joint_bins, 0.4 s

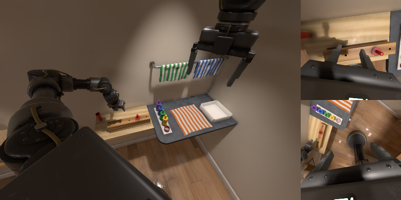R joints 144 -14 -110 66 -85 61 164, 454 56 618, 0 0 -100, 0 -100 0, 110. L joints 74 79 -98 110 -59 -25 146, 417 547 168, 25 14 -96, 50 -87 0, 55. Torso joints 880. Base. Head 35 44. Camera 118 47 780, 60 41 -69, 57 -82 0

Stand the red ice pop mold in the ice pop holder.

128 128 128 128 128 128 128 255 115 159 128 108 156 146 94 136 128 128 128 128 128 128
